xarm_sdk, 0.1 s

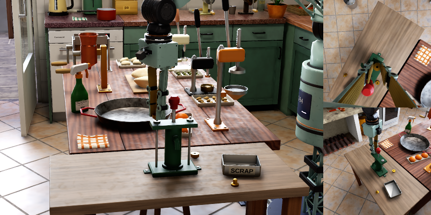R 878 435 985, 0 0 -100, 38 -92 0, 30. Camera 1190 2127 1562, -18 -93 -31, -98 18 1
arm.set_servo_cartesian([878.1, 434.8, 985.3, 179.9, -0.1, 22.4])
arm.set_gripper_position(144)

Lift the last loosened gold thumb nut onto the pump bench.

arm.set_servo_cartesian([878.1, 434.7, 985.3, 179.9, -0.1, 41.4])
arm.set_gripper_position(55)
